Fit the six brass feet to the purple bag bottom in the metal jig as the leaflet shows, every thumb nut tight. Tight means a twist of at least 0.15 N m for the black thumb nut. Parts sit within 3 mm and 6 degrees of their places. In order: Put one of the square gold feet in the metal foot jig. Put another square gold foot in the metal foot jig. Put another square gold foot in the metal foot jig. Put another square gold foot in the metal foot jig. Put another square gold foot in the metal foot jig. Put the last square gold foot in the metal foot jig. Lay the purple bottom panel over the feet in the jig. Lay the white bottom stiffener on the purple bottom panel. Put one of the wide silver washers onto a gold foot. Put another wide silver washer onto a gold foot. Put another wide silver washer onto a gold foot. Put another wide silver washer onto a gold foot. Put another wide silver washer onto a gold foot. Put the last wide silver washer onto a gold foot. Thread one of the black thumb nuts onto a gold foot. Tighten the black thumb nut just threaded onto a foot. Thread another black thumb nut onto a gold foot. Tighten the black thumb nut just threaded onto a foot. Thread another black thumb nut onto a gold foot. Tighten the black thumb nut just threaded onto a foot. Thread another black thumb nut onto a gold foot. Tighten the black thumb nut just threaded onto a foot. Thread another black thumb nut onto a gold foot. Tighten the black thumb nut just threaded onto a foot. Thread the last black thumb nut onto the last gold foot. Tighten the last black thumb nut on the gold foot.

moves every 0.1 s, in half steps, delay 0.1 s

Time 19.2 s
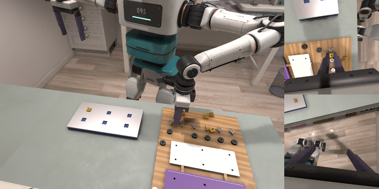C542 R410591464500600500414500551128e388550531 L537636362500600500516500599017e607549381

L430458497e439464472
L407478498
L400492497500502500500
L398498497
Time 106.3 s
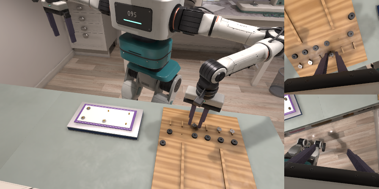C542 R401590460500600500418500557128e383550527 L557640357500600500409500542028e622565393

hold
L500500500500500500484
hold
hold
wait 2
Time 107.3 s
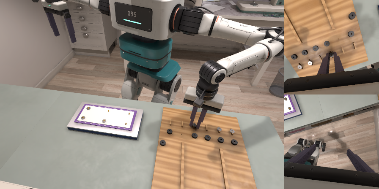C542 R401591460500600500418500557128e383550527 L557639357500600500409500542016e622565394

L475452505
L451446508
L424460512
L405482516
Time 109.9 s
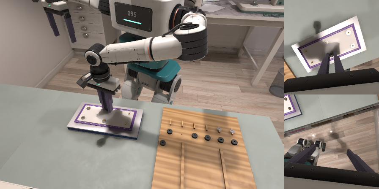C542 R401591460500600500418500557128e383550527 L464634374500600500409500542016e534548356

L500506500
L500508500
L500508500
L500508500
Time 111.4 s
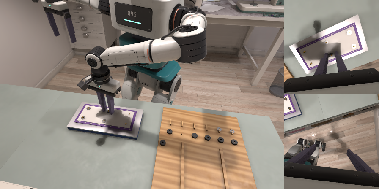C542 R401591460500600500418500557128e383550527 L464637374500600500409500542028e534550356

L500492500
L502478500
L519466496
L547460492
L574466488
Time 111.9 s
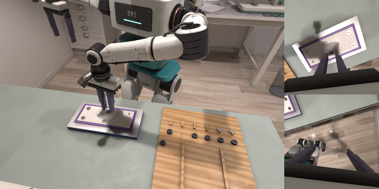C542 R401591460500600500418500557128e383550527 L467632373500600500409500542028e540546355

L591484484e592484494
L599496483
L601500483
L601500483
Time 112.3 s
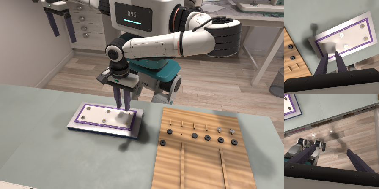C542 R401591460500600500418500557128e383551527 L487628370499600500409500542028e563545355

L601500481
L601500481
L599500483
L601500483
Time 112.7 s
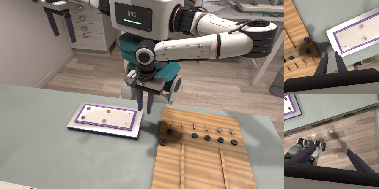C542 R401591460500600500418500557128e383551527 L510628365499600500409499542028e587549361

L601500483
L601502481
L601500481
L601500481
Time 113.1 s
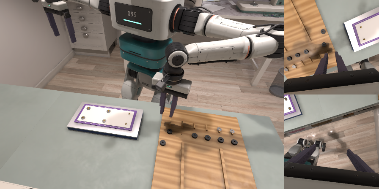C542 R401591460500600500418500557128e383551527 L533628361499600500409499542028e609557376

L599500481
L599500481
L601500481e548542583
L601500481e536542577
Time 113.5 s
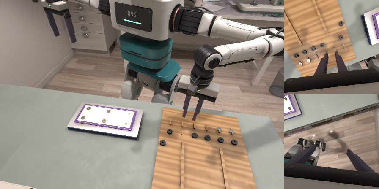C542 R401591460500600500418500557128e383550527 L555628357499600500409500542028e623566395

L599502481e527534570
L593506482e518524559
L579514484e512518546
L556520489
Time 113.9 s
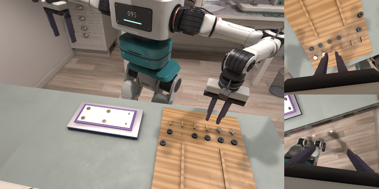C542 R401590460500600500418500557128e383550527 L576629354499600500409499542028e628572409

L527524493
L508520497
hold
hold
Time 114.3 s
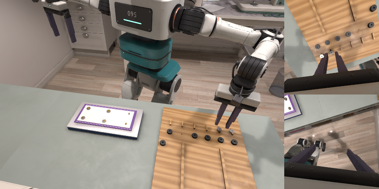C542 R401591460500600500418500557128e383550527 L582634353500600500409500542028e628572411

hold
L500510500
L500520500
L500526500
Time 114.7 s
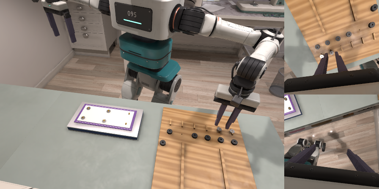C542 R401591460500600500418500557128e383550527 L582635352500600500409500542028e628572411

L500526500
L498520498
L498512500
L500506500
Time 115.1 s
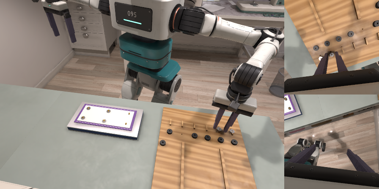C542 R401591460500600500418500557128e383550527 L581640352500600500409500542028e628571411

hold
hold
L500500500500500500484
hold
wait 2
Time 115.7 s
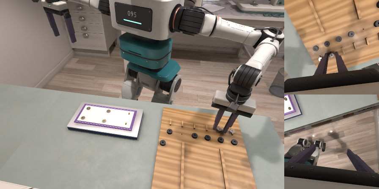C542 R401591460500600500418500557128e383550527 L582641352500600500409500542028e628571411

hold
hold
L500498500
L500484502500500500495e499510504
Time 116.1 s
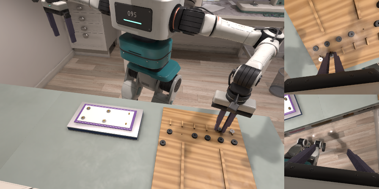C542 R401591460500600500418500557128e383550527 L582641352500600500409500542016e628571411

L496466501
L474450501
L447444501
L419460501
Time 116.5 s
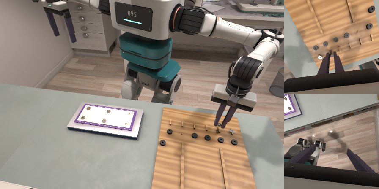C542 R401591460500600500418500557128e383550527 L577632353500600499409500542016e628572410

L401482503
L395496504
L393500504
L393500504
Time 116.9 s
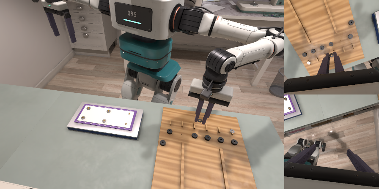C542 R401591460500600500418500557128e383550527 L553628353501600500409501542016e619562388

L393502504
L393502504
L393500504e415458426
L393500502e406458433
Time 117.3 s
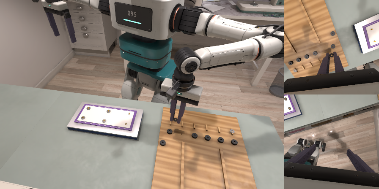C542 R401591460500600500418500557128e383550527 L529628355501600500409501542016e601553369

L393498502e403464443
L393500502
L393500502
L393502502
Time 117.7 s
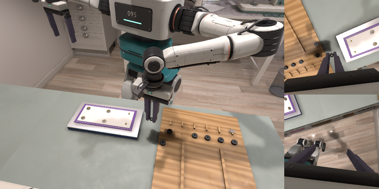C542 R401591460500600500418500557128e383550527 L508628355501600500409501542016e584547360

L399506503
L417514503
L439520502e442504492
L468524500e466502498
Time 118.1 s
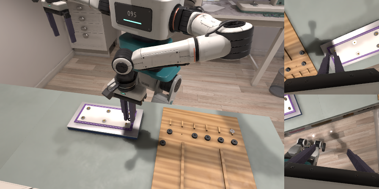C542 R401591460500600500418500557128e383550527 L488631356501600500409501542016e562546354

L490522499e488506498
L500512498
hold
hold
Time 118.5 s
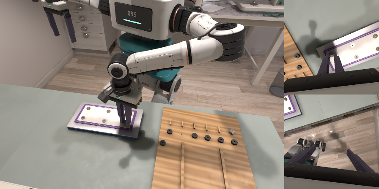C542 R401590459500600500418500557128e383550527 L485634356500600500409500542016e557547354

hold
L500504498
L500508498
L500510500
L500510500
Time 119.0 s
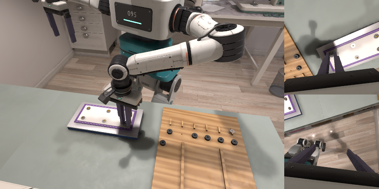C542 R401591460500600500418500557128e383550527 L485636356500600500409500542016e557548354

L500508500
L500506500
L500504500
hold
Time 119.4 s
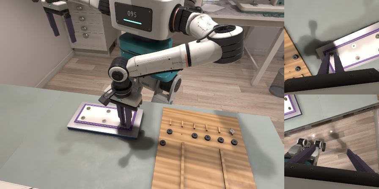C542 R401591460500600500418500557128e383550527 L485637356500600500409500542016e557549354

hold
L500500500500500500512
hold
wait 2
L500498500
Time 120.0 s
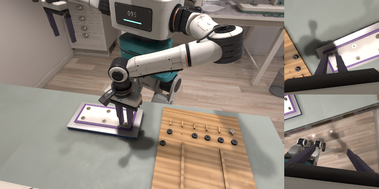C542 R401591460500600500418500557128e383550527 L485637356500600500409500542028e557549354

L500484500
L506470499
L534462498
L565464496
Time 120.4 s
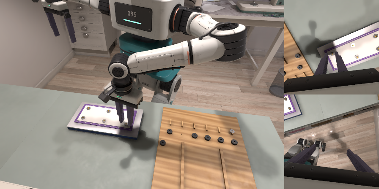C542 R401591460500600500418500557128e383550527 L488632356500600500409500542028e561546354

L587476495
L599490497
L603498495
L603500495
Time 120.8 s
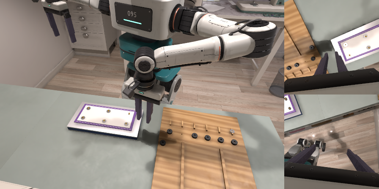C542 R401591460500600500418500557128e383550527 L509628355499600500409500542028e583548360

L603500495
L603500495
L603500495
L603502495
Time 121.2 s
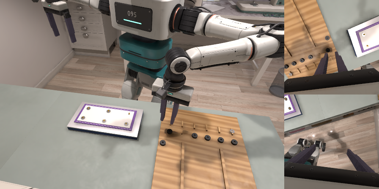C542 R401591460500600500418500557128e383550527 L532628353499600500409500542028e605555372

L603502495
L604500494
L604498494e554544582
L603500495
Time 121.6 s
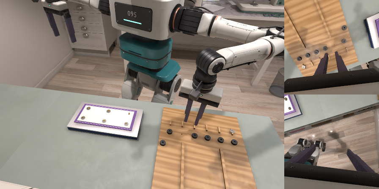C542 R401591460500600500418500557128e383551527 L556628352499600500409500542028e621564391

L601500495
L604500494
L604502494e519532567
L602504493e514530560
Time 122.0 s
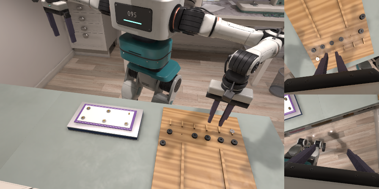C542 R401591460500600500418500557128e383551527 L576628351499600500409500542028e626570404

L585510495e510518548
L567518497e506508533
L539522497e503506521
L516524498
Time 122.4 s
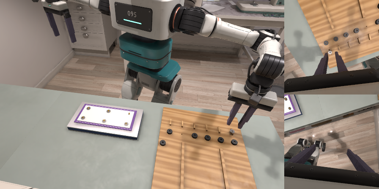C542 R401591460500600500418500557128e383550527 L594632350500600500409500542028e629575416

L504514499
L500504500
hold
hold
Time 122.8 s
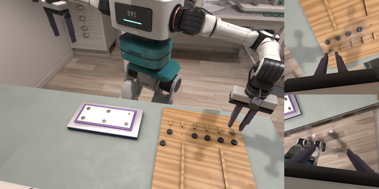C542 R401591460500600500418500557128e383550527 L594634350500600500409500542028e629575416

L498510500
L498520498
L498526498
L498526500
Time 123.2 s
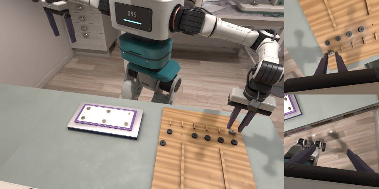C542 R401591460500600500418500557128e383550527 L594638350500600500409500542028e629575416

L500520500
L500512500
L500506500
hold
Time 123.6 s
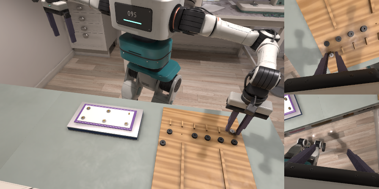C542 R401591460500600500418500557128e383550527 L594641350500600500409500542028e629574416

L500500500
L500500500500500500484
hold
hold
hold
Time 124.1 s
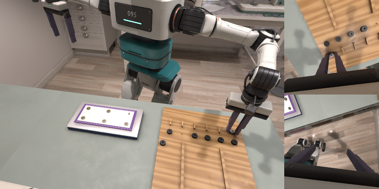C542 R401591460500600500418500557128e383550527 L594641350500600500409500542016e629574416

hold
hold
L500496500500500500495
L500484500e498508500
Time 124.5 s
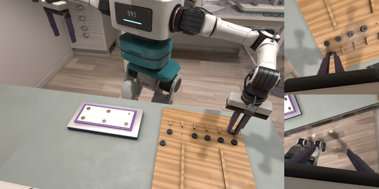C542 R401591460500600500418500557128e383550527 L594640350500600500409500542016e629574416

L496468501
L475450503
L448444509
L422460514
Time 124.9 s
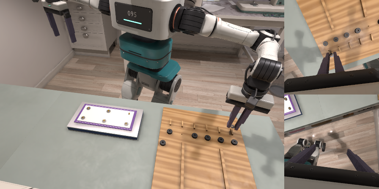C542 R401591460500600500418500557128e383550527 L588631351500600499409501542016e629574414

L405482518e489486448
L397496519e484484439
L395500518e479476433
L394500520
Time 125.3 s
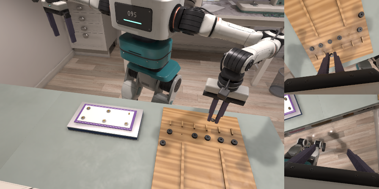C542 R401590460500600500418500557128e383550527 L569628355501600500409501542016e626571404

L395500518
L395500518
L395500518
L394500520
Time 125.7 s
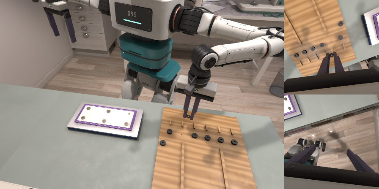C542 R401591460500600500418500557128e383550527 L543628360501600500409501542016e614559381

L395502518
L393500518e409450427
L393500518
L393500516
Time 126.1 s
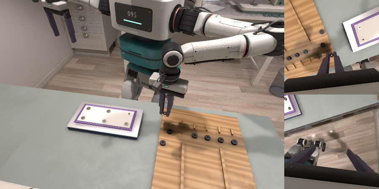C542 R401591460500600500418500557128e383551527 L519628364501600500409501542016e592548364

L393500518
L393502518
L397506517
L414514513
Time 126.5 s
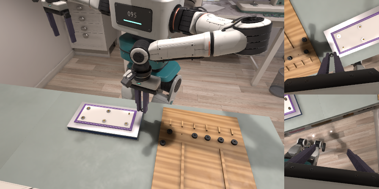C542 R401591460500600500418500557128e383551527 L496629369501600500409501542016e567544356

L436520510e433500491
L465524503
L488524500
L498514500
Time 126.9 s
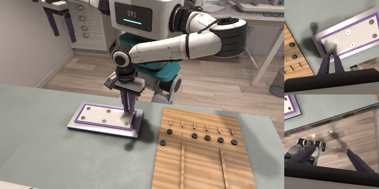C542 R401591460500600500418500557128e383550527 L487634370500600500409500542016e557545354

hold
hold
hold
L498504498
L498506498
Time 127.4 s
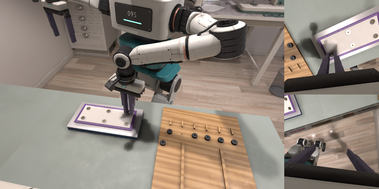C542 R401591460500600500418500557128e383550527 L487634370500600500409500542016e558546354

L500508498
L500508498
L500508500
L500508500
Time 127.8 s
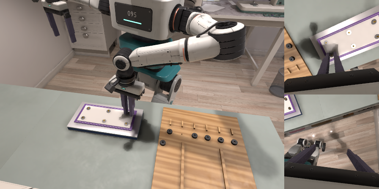C542 R401591460500600500418500557128e383550527 L487636370500600500409500542016e557546354

hold
hold
hold
L500500500500500500512
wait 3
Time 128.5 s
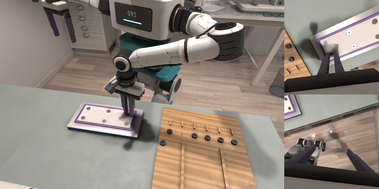C542 R401591460500600500418500557128e383550527 L487637370500600500409500542016e557547354

hold
hold
L500492500
L500478500
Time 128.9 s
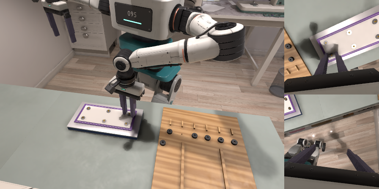C542 R401591460500600500418500557128e383550527 L487637370500600500409500542028e557547354

L511466489
L532462468
L553468450500498500503
L565482438
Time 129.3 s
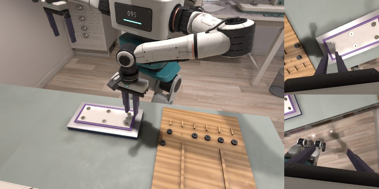C542 R401591460500600500418500557128e383550527 L492630365500600500409500542028e562545355

L571494433e577508516
L572500431e570508519
L572502431e560512520
L571504433e558512522
